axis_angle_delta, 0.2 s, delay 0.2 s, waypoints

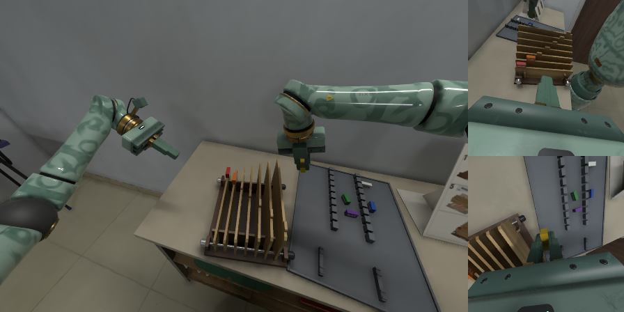R 514 -204 978, 1 -34 -94, -30 -90 32, 12. L 528 174 1009, -27 -82 -50, -95 31 1, 0. Base. Head 0 42. Camera 174 0 1321, 74 0 -67, 0 -100 0

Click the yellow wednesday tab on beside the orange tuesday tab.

right position: -1.3 11.4 1.0; rotation: -0.28 -0.04 0.96 10.2; gripper: 0.0
left position: 0.0 0.0 0.0
base: 0.0 0.0 0.0
head: 0.0 0.1
